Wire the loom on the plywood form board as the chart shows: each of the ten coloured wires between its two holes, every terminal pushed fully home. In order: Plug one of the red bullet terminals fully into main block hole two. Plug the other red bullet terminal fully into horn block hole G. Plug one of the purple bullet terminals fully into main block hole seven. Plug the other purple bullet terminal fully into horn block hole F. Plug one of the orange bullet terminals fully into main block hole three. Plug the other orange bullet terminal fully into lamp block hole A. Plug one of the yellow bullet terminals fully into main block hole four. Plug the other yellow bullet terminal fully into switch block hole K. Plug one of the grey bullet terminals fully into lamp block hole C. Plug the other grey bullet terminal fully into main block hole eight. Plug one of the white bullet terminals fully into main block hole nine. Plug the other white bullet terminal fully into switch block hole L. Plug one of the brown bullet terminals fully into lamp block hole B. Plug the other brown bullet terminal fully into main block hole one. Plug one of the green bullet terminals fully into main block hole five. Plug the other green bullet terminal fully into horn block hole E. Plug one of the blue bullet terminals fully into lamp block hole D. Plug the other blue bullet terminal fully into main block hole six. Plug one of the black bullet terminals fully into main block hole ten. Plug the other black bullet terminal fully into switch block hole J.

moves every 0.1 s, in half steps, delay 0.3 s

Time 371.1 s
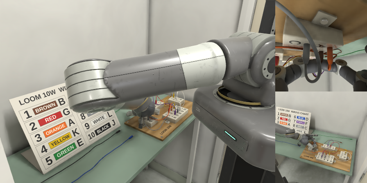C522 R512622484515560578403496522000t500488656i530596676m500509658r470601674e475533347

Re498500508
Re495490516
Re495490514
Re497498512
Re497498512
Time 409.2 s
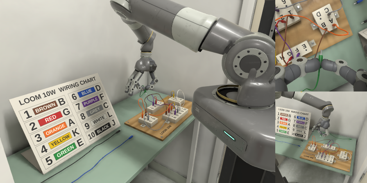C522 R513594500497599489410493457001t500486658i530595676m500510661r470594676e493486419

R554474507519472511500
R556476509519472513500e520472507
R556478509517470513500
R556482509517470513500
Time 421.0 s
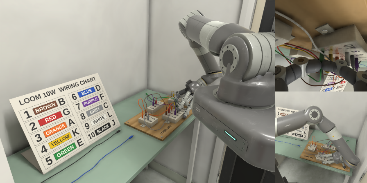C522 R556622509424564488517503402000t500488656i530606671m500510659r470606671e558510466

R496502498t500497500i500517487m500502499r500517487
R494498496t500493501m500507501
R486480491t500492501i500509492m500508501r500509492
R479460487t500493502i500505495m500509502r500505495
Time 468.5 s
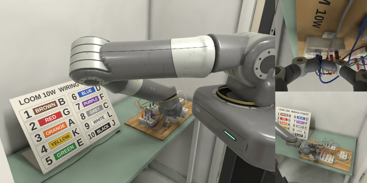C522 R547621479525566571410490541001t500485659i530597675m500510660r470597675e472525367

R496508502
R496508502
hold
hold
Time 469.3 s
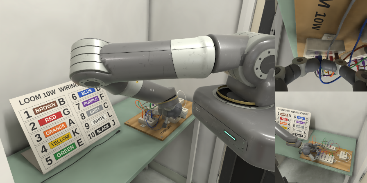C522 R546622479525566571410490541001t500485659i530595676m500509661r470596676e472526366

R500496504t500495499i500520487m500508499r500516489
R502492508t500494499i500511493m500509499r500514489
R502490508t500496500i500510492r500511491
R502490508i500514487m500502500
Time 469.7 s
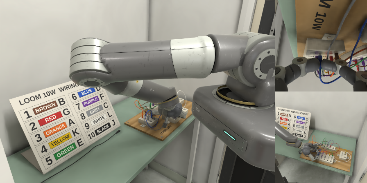C522 R547622479525566571410490541002t500485658i530608669m500511660r470611667e472526367

R502494506i500510491r500504497
Ri500507494
hold
Ri500499501
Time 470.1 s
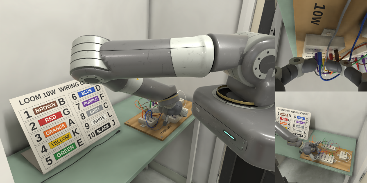C522 R547620481525566571409490541014t500481657i530624658m500518659r470623658e472524369

Rt500504501i500498502m500497501
Ri500497503m500496501
Rt500505500m500495500
Rt500504500m500495500
Rt500504500m500495500
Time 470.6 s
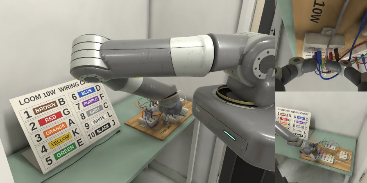C522 R547620481525566571409489541012t500482658i530627655m500517660r470625657e472524369

Rt500504500m500495500
Rt500502498m500494497
Rt500510493i500496503m500483489r500494505
Rt500517488i500493506m500473480r500493506
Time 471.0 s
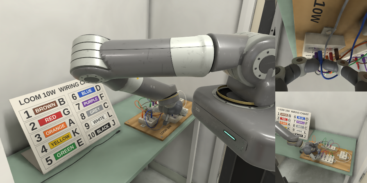C522 R547620481525566571410490541003t500486658i530625657m500512661r470625657e472524369

Rt500519487i500492507m500471479r500493506
Ri500492506r500492506
R500502500t500519487i500492506r500492506
R500506500i500492506r500492506
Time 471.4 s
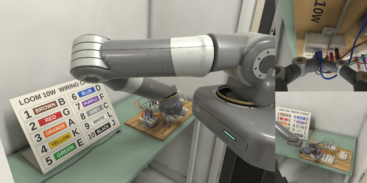C522 R547620481525566571409490541000t500486658i530620661m500509659r470619661e472524369

R500510498500500500500t500520487i500492505r500492505
R498514498i500492505r500492505
R498518498i500496502r500493504
R498520500i500495503r500493504
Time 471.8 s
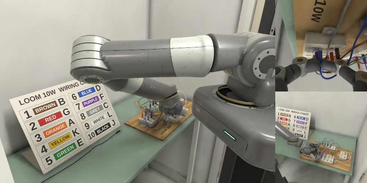C522 R548620481525566571410490541000t500486658i530611668m500509659r470611668e472525369

R498522500
R498524500i500495503r500495502
hold
Rr500497501
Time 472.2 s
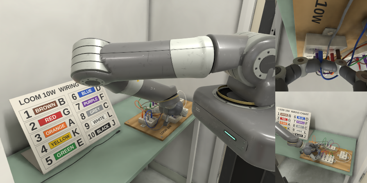C522 R548621481525565571410489541000t500487658i530604672m500509659r470602673e472527369

Rr500496502
hold
Rt500518488r500498501
R498508500t500513492i500506496m500479487r500507496
R500502500t500502497i500517489m500495496r500517491
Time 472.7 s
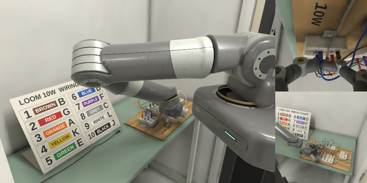C522 R548622481525565572410489541000t500487657i530600674m500509659r470596676e472527369

R500500500t500495500i500518488m500506501r500522487
R500498500t500494500i500515489m500508501r500520487
R498482498t500494501i500510492m500509502r500513490
R494466496i500507494m500505501r500509492
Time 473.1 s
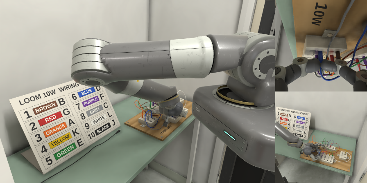C522 R547621481525566571409490541000t500486657i530610668m500510659r470606671e472526370

R486462493t500498500i500505496m500501500
R476466493r500505496
R471474488t500501500
R467480486
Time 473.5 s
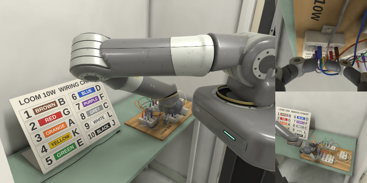C522 R546617480525566571409490541014t500480658i530624658m500518660r470621660e472519368

R463486486r500501499
R463490486
R461494484500496500500i500501499
R461496484500492500500
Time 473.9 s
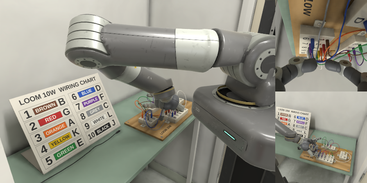C522 R540611478525566571409490541013t500481658i530624658m500517660r470625657e473510362

R461498484498480502500e504510460
R461500484496468504500e502522462
R463504484496464504500
R463504484496464504500
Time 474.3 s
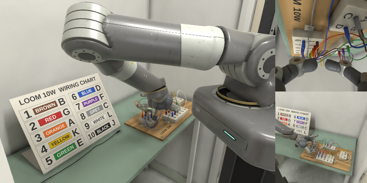C522 R531610474521566572408490537013t500481658i530625657m500517660r470625657e475508354

R461504484494462504500
R459506484494460504500
R455508481494460506500i500513489
R451508479492458506500
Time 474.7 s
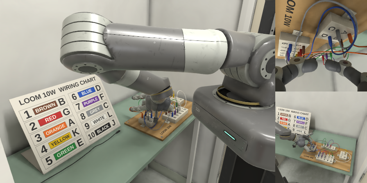C522 R523610471501569573401489512013t500481658i530617664m500517660r470625657e475514349

R447508477492456506500i500530477
R443512473492454506500i500542468e494516528
R440514468490452505500i500551461e494512536
R436516464488448505500i500560453e492510542
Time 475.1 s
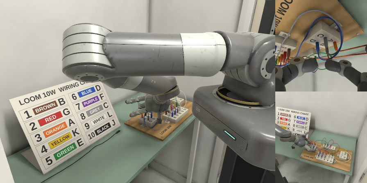C522 R516612469483571568401488488013t500481658i530591678m500517660r470625657e474518352

R432518462486446503500i500566449e493502550
R455510477490454501500i500521479e493504556
R467512488490458501500i500494506
R469514490492460502500i500491510
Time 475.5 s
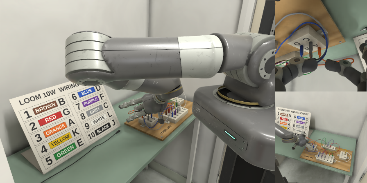C522 R505615463463574556410486459013t500481658i530628653m500517660r470625657e473521356

R465514488494462500500i500492509
R465516486494462500500i500497503
R465516486492462500500
R465516486492464498500i500499501e501516526
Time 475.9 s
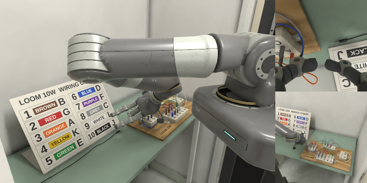C522 R496617459449577538426484435013t500481658i530627655m500517660r470625657e472523366

R467518488496472498500
R471520486498480498500
R482514491498490500500
hold
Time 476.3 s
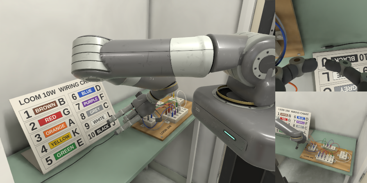C522 R488621455443580520446482418013t500481658i530625656m500517660r470625657e472526371

hold
hold
Re500488508
Re499466520
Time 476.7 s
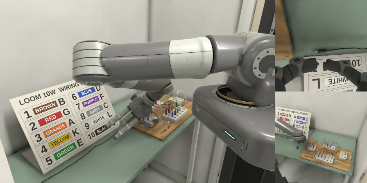C522 R485623454442580515451481415013t500481658i530625657m500517660r470625657e472527371

Re502448534
Re504438538
Re508442541
Re510442539
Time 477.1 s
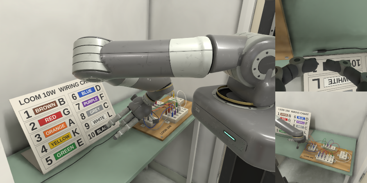C522 R485623454442580515451481415013t500481658i530625657m500517660r470625657e472520375

Re512442539
Re516444541
Re519446545
Re522448543
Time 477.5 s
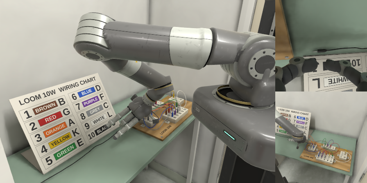C522 R485623454442580516451481415013t500481658i530625657m500517660r470625657e474508384

Re524450543
Re526452542
R498498500e530454544
Re532456544
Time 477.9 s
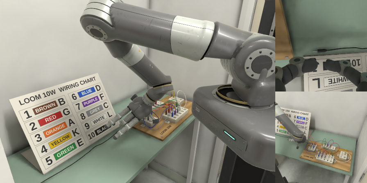C522 R485623454442580515451481415013t500481658i530625657m500517660r470625657e479496394

Re534458544
Re536460544
Re538462544
Re540466544
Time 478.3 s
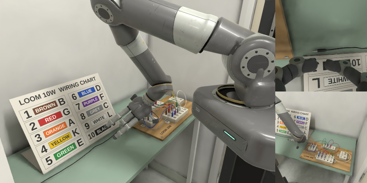C522 R485623454442580516451481415013t500481658i530625657m500517660r470625657e485487404

Re542468542
Re544470543
Re546472543
Re546476541
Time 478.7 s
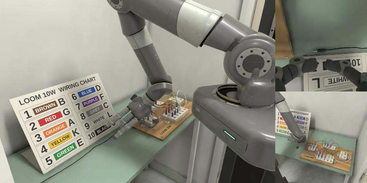C522 R485623454442580516451481415013t500481658i530625657m500517660r470625657e494479414

Re546478541
Re546480539
Re548484539
Re550486537
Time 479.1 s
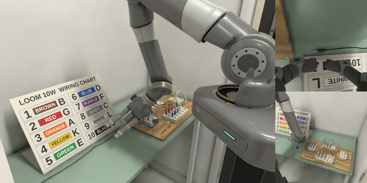C522 R485623454442580516451481415013t500481658i530625657m500517660r470625657e503474423

Re550488537
Re548490535
Re548492533
Re550494533
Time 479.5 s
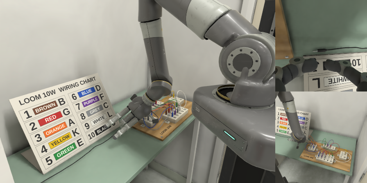C522 R485623454442580516451481415013t500481658i530625657m500517660r470625657e514471431

Re552496533
Re552498531
Re550500529
Re550502529
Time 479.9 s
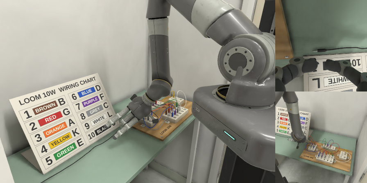C522 R485623454442580515451481415013t500481658i530625657m500517660r470625657e524469438

Re550504529
Re551506527
R500500500e551508525
R498500500e547508523
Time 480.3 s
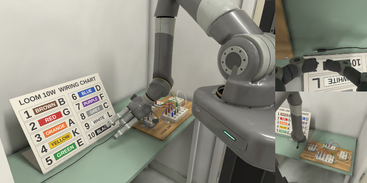C522 R485623454442580515451481415013t500481658i530625657m500517660r470625657e535470444

R490502499498498498500e523504511
R478504499494498494500e494498498
R464508496491498487500e477496489
R452510493489496483500e469498486
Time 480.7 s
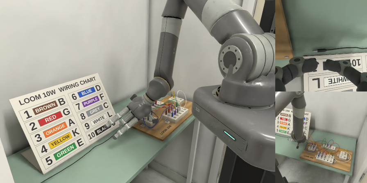C522 R485623454443580515451481415013t500481658i530625657m500517660r470625657e543471448

R448510495487494483500e469502490
R448510495487496483500e474508497
R454512495489496483500e480514501
R462512496491496487500
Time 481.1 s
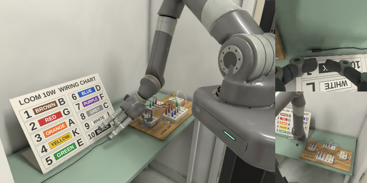C522 R477625453450586508452480415013t500481658i530625657m500517660r470625657e537471446

R478516499494498492500
R494520500
R500522498
R500520500
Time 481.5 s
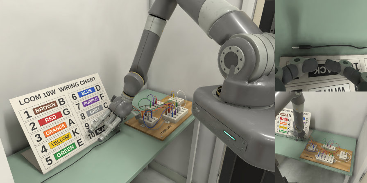C522 R468628452460591500452479415013t500481658i530625657m500517660r470625657e533475447

R500514500
R504510496
R511506491
R517502487
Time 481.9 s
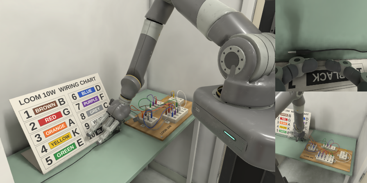C522 R467633452460592499452479415013t500481658i530625657m500517660r470625657e531478448

R523500481
R527500476
R530500474
R527498476
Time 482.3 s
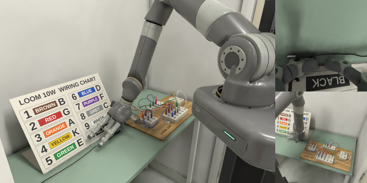C522 R470634449460592500452479415013t500481658i530625657m500517660r470625657e530477447

R523492479
R517488485
R508484494
R502480500
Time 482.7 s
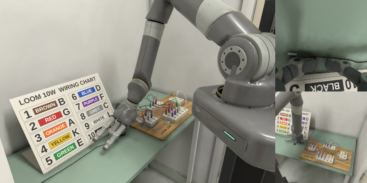C522 R476634444460592500452479415013t500481658i530625657m500517660r470625657e530474445

R500478502498498498500
R500476498498496498500
R498474498496486492500
R500476498493474484500
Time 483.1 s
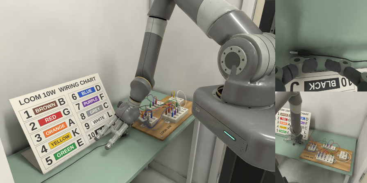C522 R478630443460592499452479415013t500481658i530625657m500517660r470625657e532471444

R500474500493468480500
R502474500493468480500
R500474498493470478500e521510513
R500474498495470478500
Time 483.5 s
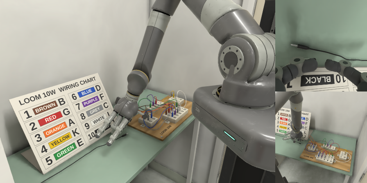C522 R478624442469595492462480410013t500481658i530625657m500517660r470625657e542469447

R498474498497468478500
R500474498497468478500
R500476498499470478500
R500476496499470478500
